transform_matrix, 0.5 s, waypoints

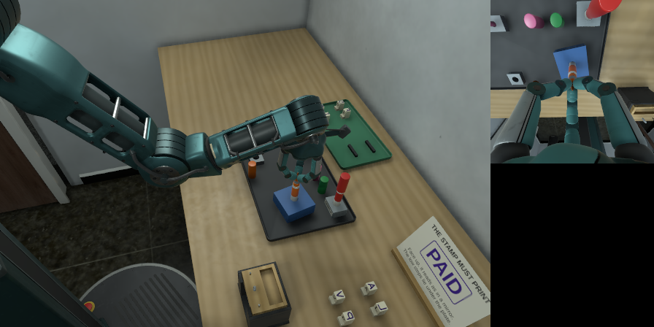R 494 -237 137, -2 1 -100, -87 -49 1, 3, tips 0 -10 151, 9 5 151, -8 5 151. Base. Camera 51 -531 757, 45 49 -75, 73 -69 -1
matrix: 0.493 -0.870 -0.016 0.494 -0.870 -0.493 0.008 -0.237 -0.015 0.010 -1.000 0.137; gripper: 0.003; thumb: 0.000 -0.010 0.151; index: 0.009 0.005 0.151; middle: -0.008 0.005 0.151
base: 0.000 0.000 0.000

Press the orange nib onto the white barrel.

matrix: 0.493 -0.870 -0.017 0.495 -0.870 -0.493 0.008 -0.237 -0.015 0.011 -1.000 0.130; gripper: 0.016; thumb: 0.000 0.010 0.139; index: -0.016 -0.011 0.132; middle: 0.018 -0.011 0.131
